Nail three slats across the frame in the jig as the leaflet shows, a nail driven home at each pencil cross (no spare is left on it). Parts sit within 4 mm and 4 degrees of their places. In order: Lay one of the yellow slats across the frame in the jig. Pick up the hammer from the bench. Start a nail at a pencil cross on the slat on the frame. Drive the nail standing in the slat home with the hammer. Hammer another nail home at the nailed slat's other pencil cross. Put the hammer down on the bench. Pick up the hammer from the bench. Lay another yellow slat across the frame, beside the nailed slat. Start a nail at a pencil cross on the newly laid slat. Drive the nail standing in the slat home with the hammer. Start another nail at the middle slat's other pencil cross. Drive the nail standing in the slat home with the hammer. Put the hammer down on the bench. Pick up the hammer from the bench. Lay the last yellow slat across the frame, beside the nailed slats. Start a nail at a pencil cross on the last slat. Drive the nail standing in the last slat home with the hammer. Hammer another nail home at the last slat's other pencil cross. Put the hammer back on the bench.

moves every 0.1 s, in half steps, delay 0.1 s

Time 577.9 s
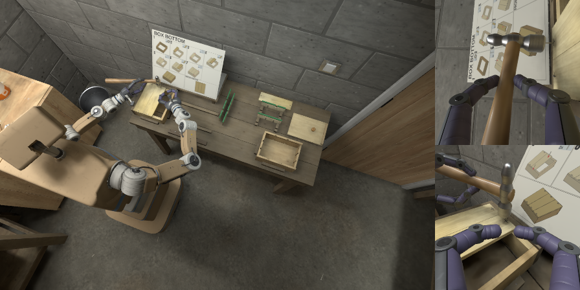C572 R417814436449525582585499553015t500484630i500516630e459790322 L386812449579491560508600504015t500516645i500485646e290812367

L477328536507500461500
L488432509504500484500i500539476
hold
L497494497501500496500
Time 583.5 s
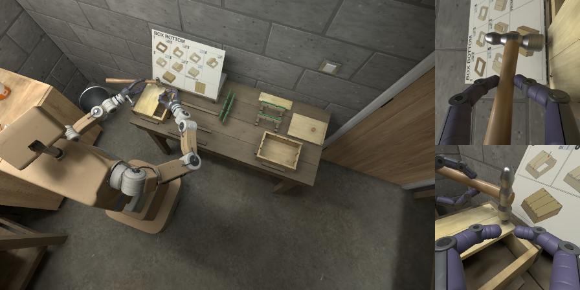C572 R417814436449525582585499553015t500484630i500516630e459790322 L386812449579494561505600503015t500517645i500485645e290812366

L474328535507502459500e504482538
L490454506503502488500
L514614473496500528500
L527696453493500548500
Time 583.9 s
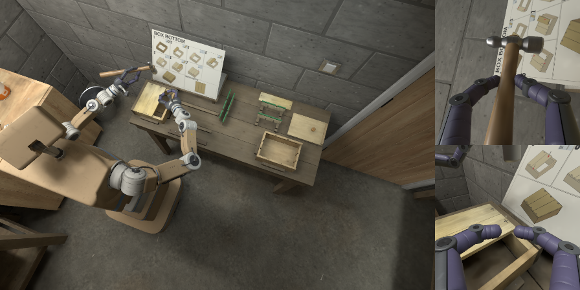C572 R417814436449525582585499553015t500484630i500516630e459790323 L383791454577479560522597506015t500516645i500484646e290810371

L503544486498500510500
L476336533507500461500
L473328537507500459500t500471485i500535480
L490450506501500486500i500537478
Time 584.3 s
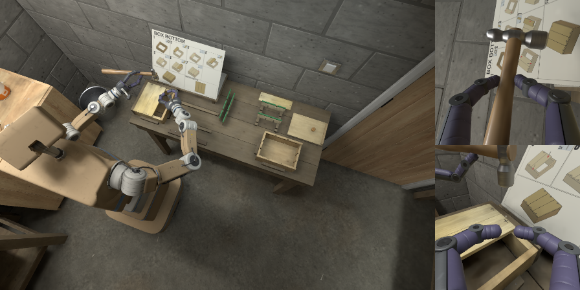C572 R417814436449525582585499553015t500484630i500516630e459790323 L383789454577478560523597507015t500516645i500484646e290811369

L515616471496500528500
L525696452493500550500
L500534490498500508500
L476338532507500461500t500474486
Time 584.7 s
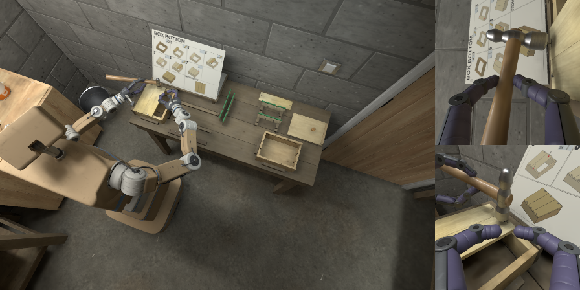C572 R417814436449525582585499553015t500484630i500516630e459790322 L386812449579494561505600503015t500516645i500484646e290812367

L475332535507500461500
L490452508503500488500
L514616473496500528500
L525698452493500548500
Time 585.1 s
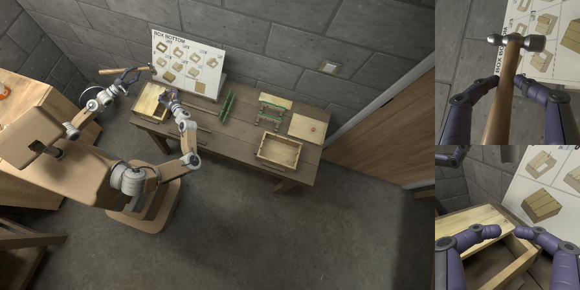C572 R417814436449525582585499553015t500484630i500516630e459790323 L384797452578484561517598505015t500515645i500483646e290811369

L503544486498500510500
L475332535505500460500i500539476
L475326535507500461500i500537478
L488432509504500482500
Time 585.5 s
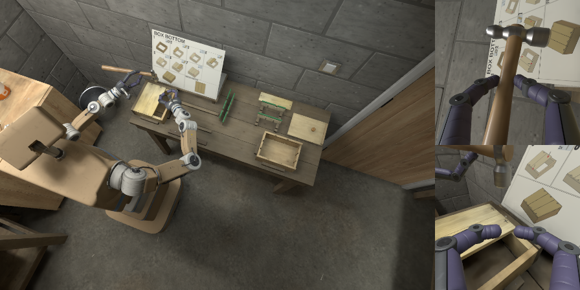C572 R417814436449525582585499553015t500484630i500516630e459790323 L383789454577478560523597506015t500515645i500483646e290811369

hold
hold
hold
hold
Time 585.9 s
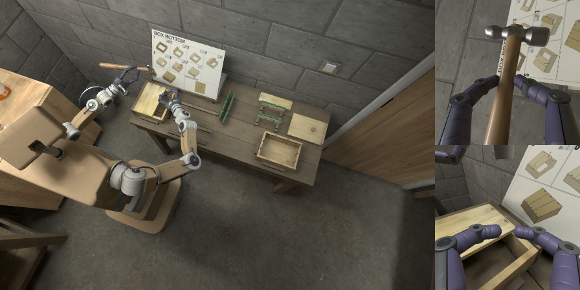C572 R417814436449525582585499553015t500484630i500516630e459790322 L383786454576475560526596507015t500515645i500483647e291810370

R507494485494512499500 L479498491499498504500
R518490473488524499500 L463502483496496507500
R522488468486528499500 L455502480496496507500
R522490468486528497500 L455502480498496508500
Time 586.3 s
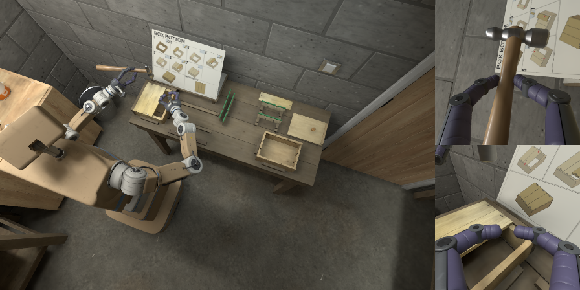C572 R420814433459530586590502543015t500484630i500516630e460791318 L378788452576480562522597505015t500515645i500483647e288811368

R523490470486530497500 L455504481498494508500
R524490468486530497500 L455504481496494507500e460506485
R522490468486528497500 L457504482496496507500e460504487
R522490468486528497500 L457502480498496508500
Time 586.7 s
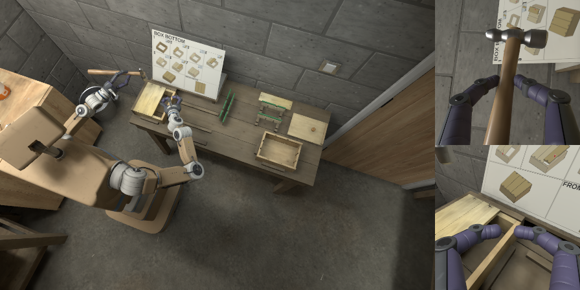C572 R426812426479540589597503522015t500484630i500516630e463791312 L368789448575487565515599504015t500515645i500483647e279814363

R521492470486530497500 L457502480498494508500i500538476
R523490470486530497500 L457504482498494508500
R521490470486528497500 L457504482498496508500
R523492472486528497500e486510517 L457504482496496507500
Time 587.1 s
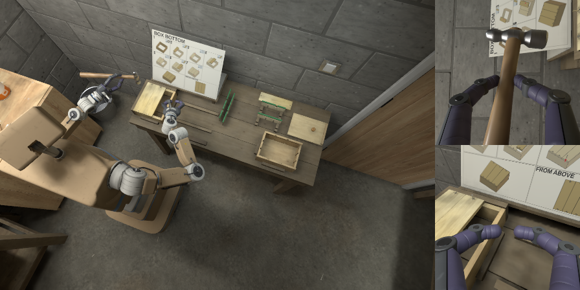C572 R432811420499549587600503500015t500484630i500516630e464791310 L359791444573493568507600502015t500515645i500483647e271815359

R521490472486528497500e464530524 L457504482496494507500
R520490474486528497500e427556531 L461502481498496508500
R514492483490518498500e435546524 L476500488499498504500
R504498491e468520513 L491498496
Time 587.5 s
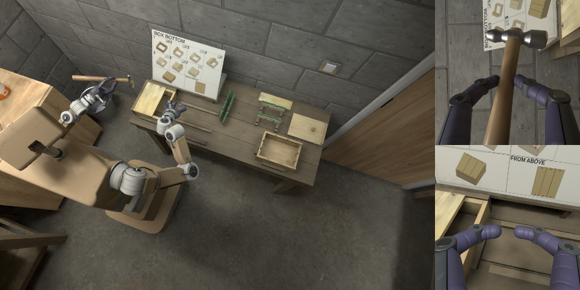C572 R437810414516556581598500480015t500484630i500516630e456797314 L351793441571500570500600500015t500515645i500483647e263815354

R500500498e492504506
hold
hold
hold
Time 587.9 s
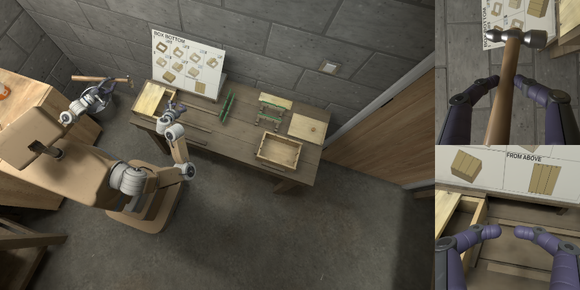C572 R438810414517557580598499479015t500484630i500516630e452800315 L350793441571500571500600500015t500515645i500483647e263814354

hold
hold
R500498500 L500496498
hold
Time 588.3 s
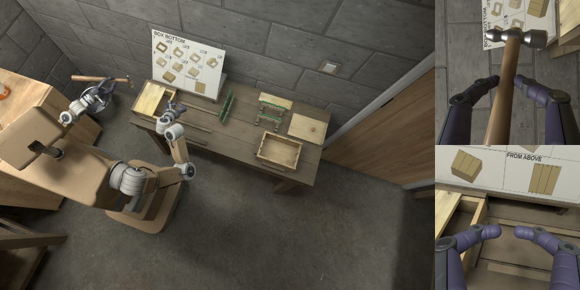C572 R438810414517557580598499479015t500484630i500516630e452800315 L350793441571500571500600500015t500515645i500483647e263814354

hold
hold
R498492498e486508499 L498492498
R498480500e448522494 L498478498e503484503
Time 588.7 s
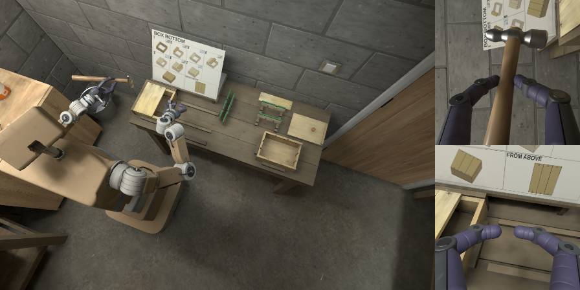C572 R438810414517557580598499479015t500484630i500516630e452800315 L350793441571500571500600500015t500515645i500483647e263814354

R498464500e416520491 L498462498e503468503
R499450496e401508494 L498450498e503458505
R499442496e399494502 L499444496e503456507
R499444496e416482501 L500446498e503458507
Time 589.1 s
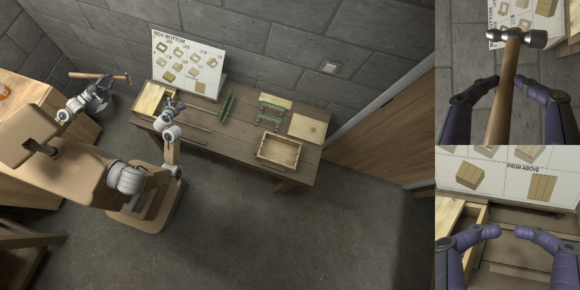C572 R438802415517558580598500480015t500484630i500516630e435803314 L350785441571500571500600500015t500515645i500483647e263808354

R501450496e448472494 L500454498e503458505
R503462497e478468481 L500466498e503460497
Re488480481 Le503474495
hold
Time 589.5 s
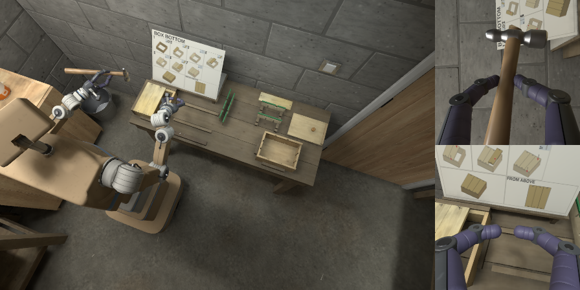C572 R437794415517558580598500480015t500484630i500516630e420798313 L350777441571500571500600500015t500515645i500483647e263799354

hold
hold
Lt500474487i500539475
hold
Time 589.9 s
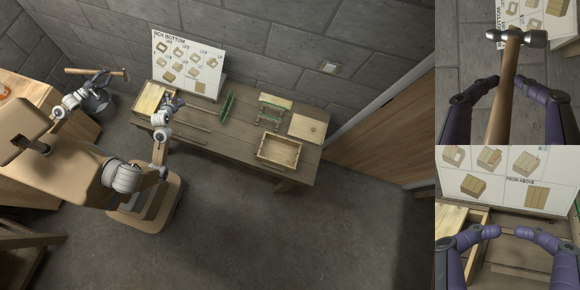C572 R438794414517558580598499479015t500484630i500516630e419798312 L351777441571500571500600500015t500515645i500483647e263798354

B500497500
B500493500
B499488500
B498483500
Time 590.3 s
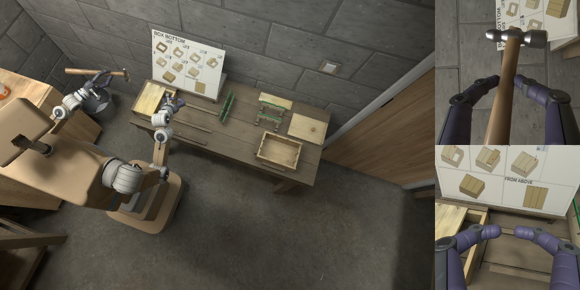C572 R439794414518557580598499479015t500484630i500516630e421798311 L352777440571500571500600500015t500516645i500483647e264798353

B498478500
B499473500
B498469500
B497465500
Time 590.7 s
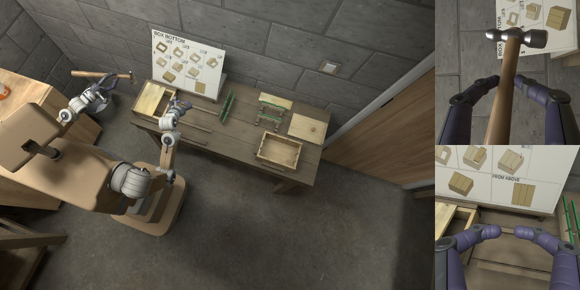C572 R449794409517557580598499479015t500484630i500516630e429798308 L362777436571500571500600500015t500516645i500483647e273798349

B497460500
B497455500
L503494497 B497451500
B497449500
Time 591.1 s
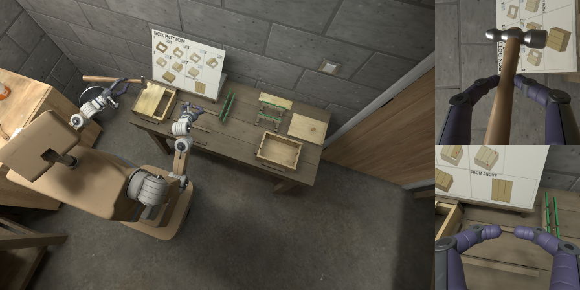C572 R466794402517557580598499479015t500484630i500516630e445798301 L378777428571500571500600500015t500516645i500483647e289798342

B496444500
R501498496 B496442500
B496439500
B495435501
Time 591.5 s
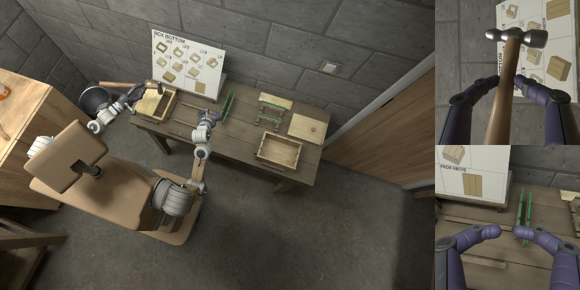C572 R488794393517558580598499479015t500484630i500516630e466798291 L401777420571500571500600499015t500516645i500483647e310798333

L500492490502500500500 B495433500
B496433500
L501500506 B496429500
B495430500
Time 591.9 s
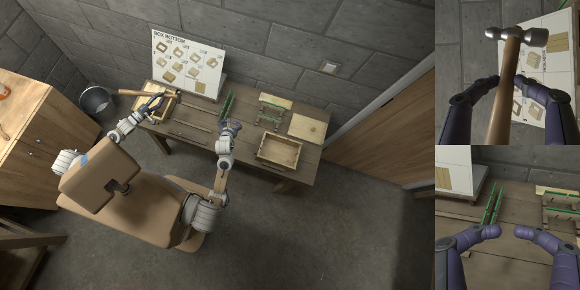C572 R515794380517557580598499479015t500484630i500516630e493798279 L427777406571500571500600500015t500516645i500483647e337798321

B495427500
B495427500
B495427500
B495428500
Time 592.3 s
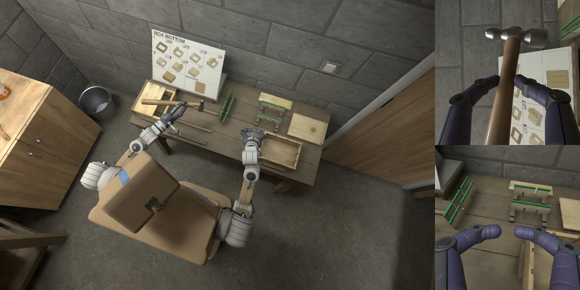C572 R544794367517558580598499479015t500484630i500516630e522798266 L457777393571500571500600500015t500516645i500483647e366798308

B495428500
B495429501
B496429501
B496432500
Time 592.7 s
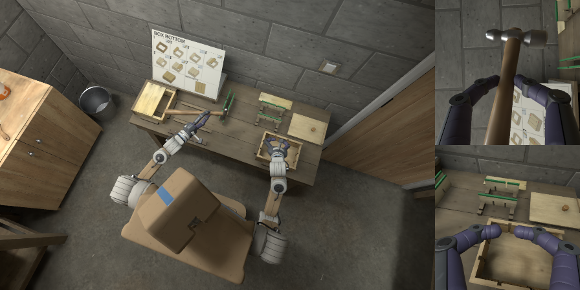C572 R573794355517558580598499480015t500484630i500516630e551798254 L485777381570500571500600500015t500516645i500483647e395798295

B495433500
B495436500
B496438500
B496440500
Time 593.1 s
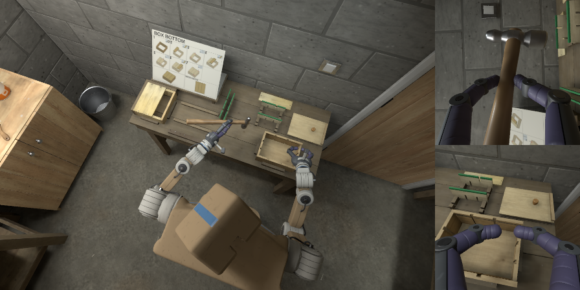C572 R599794343517558580598499480015t500484630i500516630e578798242 L512777369571500571500600500015t500516645i500483647e422798283

B496444500
B496447500
B497452500
B497455500
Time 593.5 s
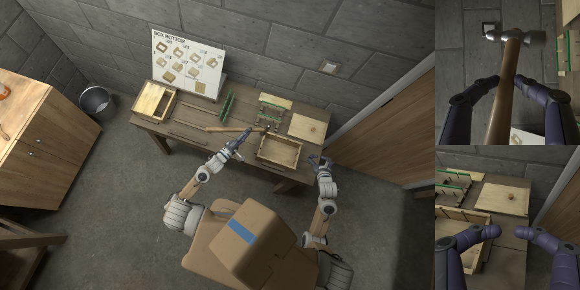C572 R622794333517557580598500480015t500484630i500516630e601798232 L534777359571500571499600500015t500516645i500483647e445798273

B497458500
B498464500
B498467500
B498472500
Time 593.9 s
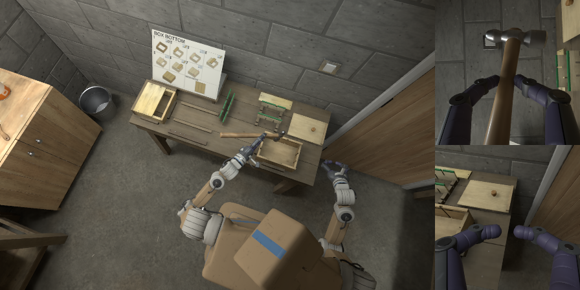C572 R638794326517557580598499480015t500484630i500516630e617798225 L550777352571500571500600500015t500516645i500483647e461798266

B498477500
B499482500
B499487500
B500492500
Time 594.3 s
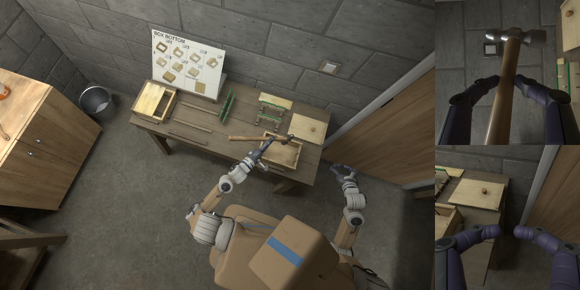C572 R646794322517557580598499480015t500484630i500516630e627798220 L559777348571500571500600500015t500516645i500483647e471798262

hold
hold
hold
hold
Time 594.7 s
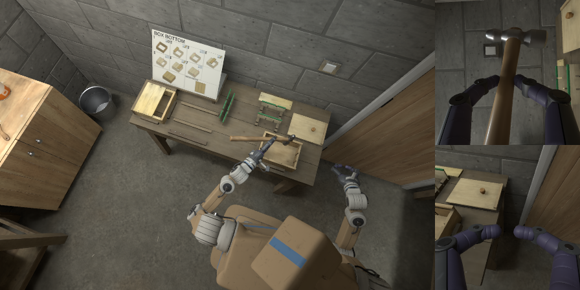C572 R647794322517558580598499480015t500484630i500516630e629798220 L560777348571500571500600500015t500516645i500483647e473798261

hold
hold
Lt500475488i500539474e489494514
Le468484534
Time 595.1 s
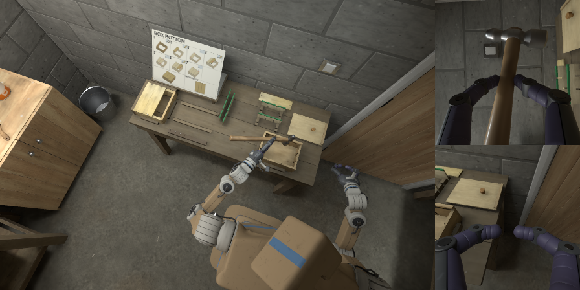C572 R647794322517558580598499480015t500484630i500516630e629798220 L560777348571500571500600500015t500516645i500483647e473798261

Le454474547
Le455470551
Le461466553
Le465464554
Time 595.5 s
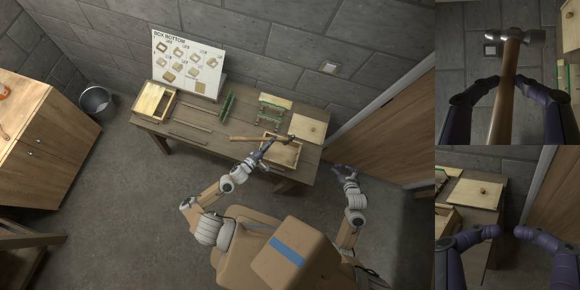C572 R647794322517558580598499480015t500484630i500516630e629798220 L560777348570500571500600500015t500516645i500484646e464793269

Le471462553
L493502505498498498500e476466544
L466520525495492493500e478478517
L438538545491486488500e477490493
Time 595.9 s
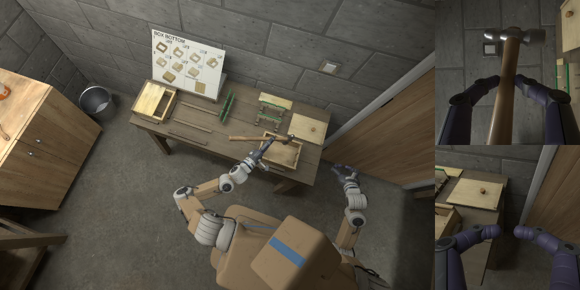C572 R647794322517558580598499480015t500484630i500516630e629798220 L558778350569500572501600499015t500516645i500484646e457786280

L429544551489482485500e482498488
L429546551489480485500
L430546554489480487500
L430544554489482487500
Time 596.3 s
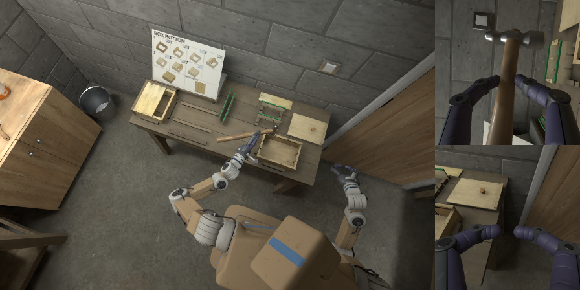C572 R647794322517558580598499480015t500484630i500516630e629798220 L542789362559500581511599492015t500516645i500484646e453784278

L431544552489482485500
L433546552489480485500
L440548548489480487500
L452548538489476487500
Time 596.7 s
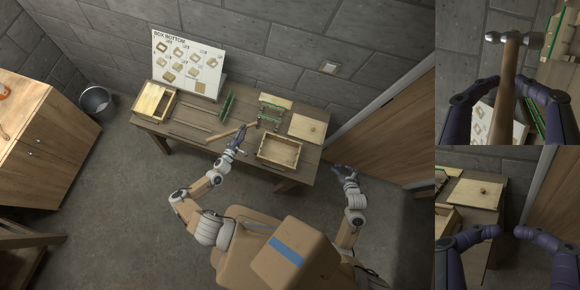C572 R647794322517558580598499480015t500484630i500516630e629798220 L527800374548502588523596486015t500516645i500484646e453785276

L479536520490472490500
L502526502492468492500
L514524493491466494500
L519526490491464494500
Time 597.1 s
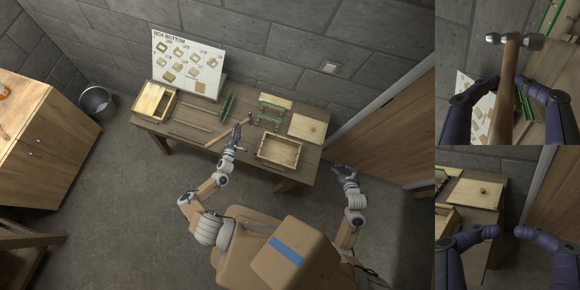C572 R647794322517558580598499480015t500484630i500516630e629798220 L522809379528506596533593484015t500516645i500484646e462791274

L520524492491464494500
L520526492492466492500t500473487i500538476
L516526491491468488500e592506501
L512526492489472485500
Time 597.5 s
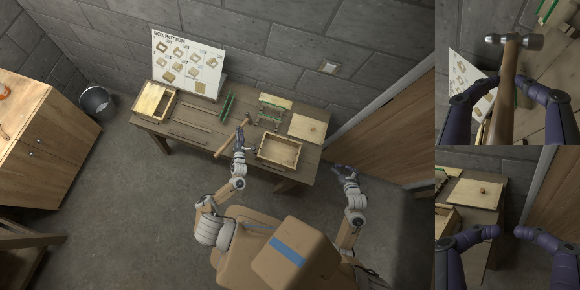C572 R647794322517558580598499480015t500484630i500516630e629798220 L525817378503512599541590487015t500516645i500484646e481797271

L509524496488474481500
L505526497488474479500
L502526498487474476500
L502526498487476476500
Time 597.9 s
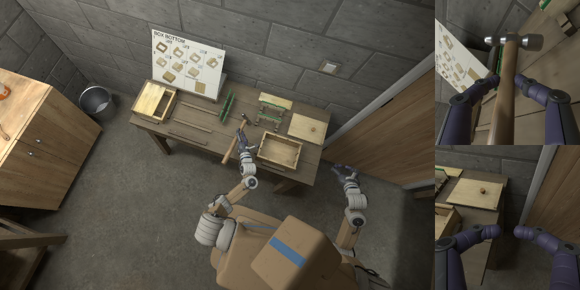C572 R647794322517558580598499480015t500484630i500516630e629798220 L526824378484524596558581489015t500516645i500484646e501796271

L500526498488476479500
L498524498488478479500
L498518500487482475500
L494514499486488470500
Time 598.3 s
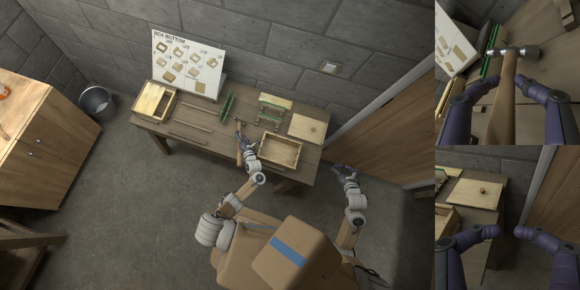C572 R647794322517558580598499480015t500484630i500516630e629798220 L526830378475535590571570493015t500516646i500484646e509793273

L489510502487494468500
L489508502487500468500
L489506504489502467500t500472486i500536478
L487506501489500467500
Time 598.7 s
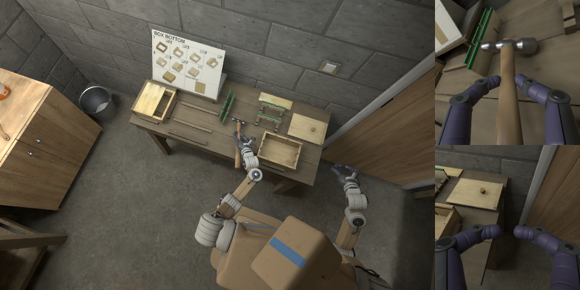C572 R647794322517558580598499480015t500484630i500516630e629798220 L524833378481549585585551490015t500517646i500485645e508794272

L489506502487500466500
L491508502487502468500
L491508502489502467500
L491510502489502469500
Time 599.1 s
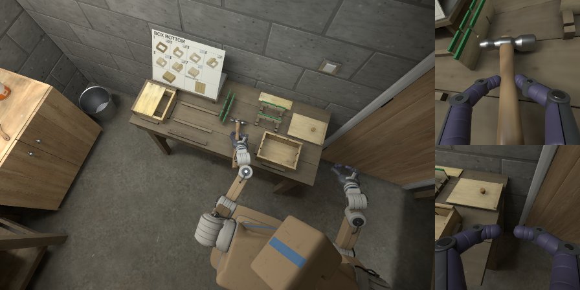C572 R647794322517558580598499480015t500484630i500516630e629798220 L522836379495559580595527486015t500517646i500485645e503796270

L489510502487502468500
L492512500487502468500e489502504
L494516499490500473500
L496514499492500480500
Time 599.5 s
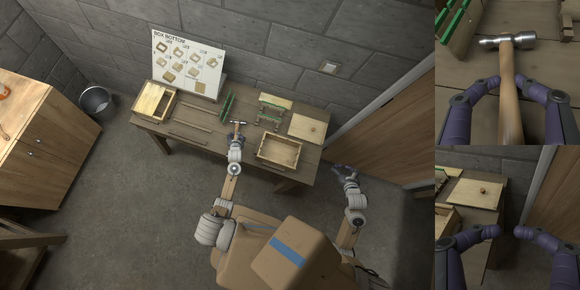C572 R647794322517558580598499480015t500484630i500516630e629798220 L520839379510566575599502485015t500517646i500485645e500797269

L498506500
L500500500498502498500
Lt500472485i500535479
hold
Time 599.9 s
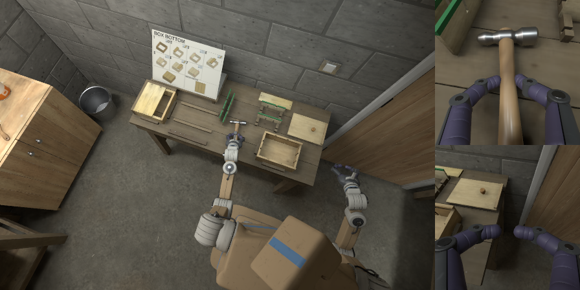C572 R647794322517557580598499480015t500484630i500516630e629798220 L520841379515567573599495484015t500517646i500485645e500797270

L500498498500500500500t500481491i500525488
Lt500495498i500506498
Lt500502500i500499500
Lt500504500i500497500
Lt500507500i500494500
Lt500511500i500489501
Lt500508500
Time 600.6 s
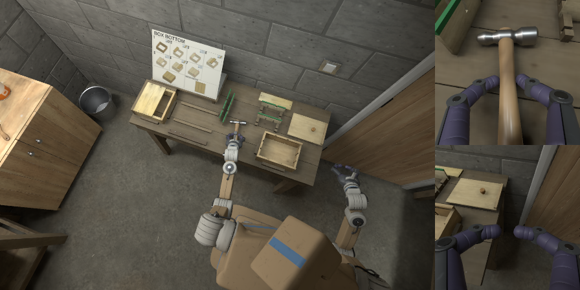C572 R647794322517558580598499480015t500484630i500516630e629798220 L520841379515567573599495484023t500521646i500481645e500797270

Lt500504500i500494501
hold
hold
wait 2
L502494502495510503500
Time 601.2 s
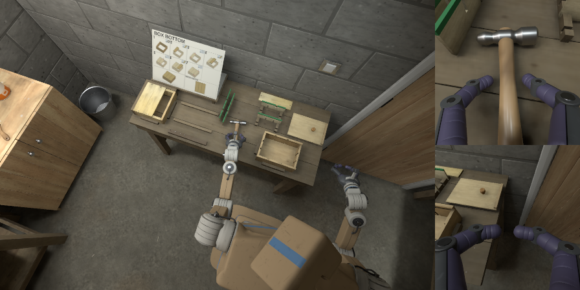C572 R647794322517558580598499480015t500484630i500516630e629798220 L520841379515567573599495484039t500529646i500472647e500797270

L503492507492520508500
L500492508489526512500
L499492506490524510500
L501492504493516505500
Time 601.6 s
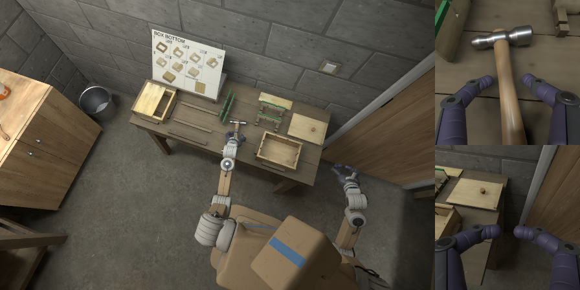C572 R647794322517558580598499480015t500484630i500516630e629798220 L521841381521573566595500470039t500529646i500472647e497795276

L500494500
hold
hold
hold
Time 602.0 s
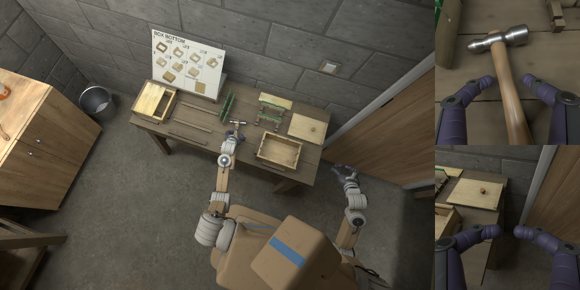C572 R647794322517558580598499480015t500484630i500516630e629798220 L521840381523574563594500466039t500529646i500472647e497794277

hold
hold
L502498498
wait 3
L500462498
L500428498
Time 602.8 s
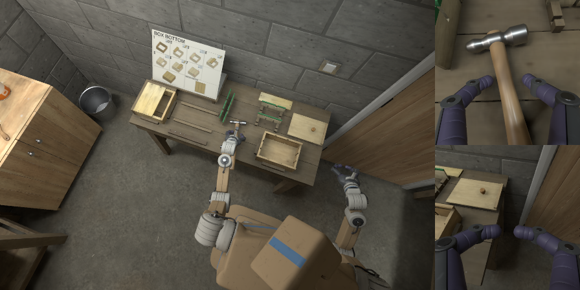C572 R647794322517558580598499480015t500484630i500516630e629798220 L521840381523574563594500466039t500529646i500472647e497794277

L500416498
L498424498
L498452498
L500480498
